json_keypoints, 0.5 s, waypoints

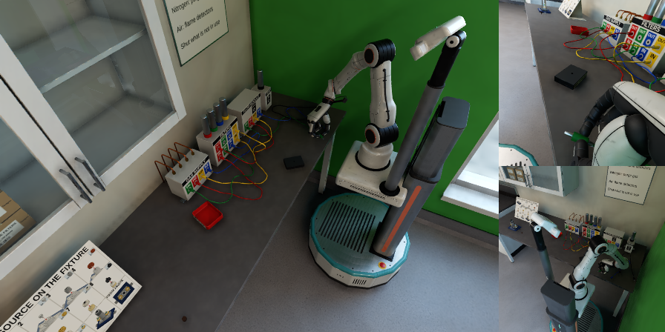R 368 -82 875, -31 24 -92, 62 78 -1, 0, tips 25 54 153, 26 81 155, 9 64 89, -14 61 79, -31 59 72. Base. Camera -7 1182 2049, 39 -55 -73, -86 -51 -7
{"arm": {"points": [406.0, -110.3, 985.3, 362.2, -89.8, 875.0, 374.6, -74.1, 874.8], "thumb": [25.1, 53.7, 152.9], "index": [25.9, 81.3, 154.8], "middle": [9.3, 63.6, 88.6], "ring": [-14.2, 60.7, 79.4], "little": [-31.2, 59.2, 72.1]}, "base": [0.0, 0.0, 0.000]}

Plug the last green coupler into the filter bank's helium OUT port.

{"arm": {"points": [465.5, -62.0, 1049.6, 424.6, -34.9, 939.7, 441.6, -24.6, 937.7], "thumb": [29.1, 81.7, 134.9], "index": [31.9, 54.3, 135.8], "middle": [9.4, 63.6, 88.5], "ring": [-14.4, 61.1, 79.1], "little": [-30.4, 58.8, 71.9]}}
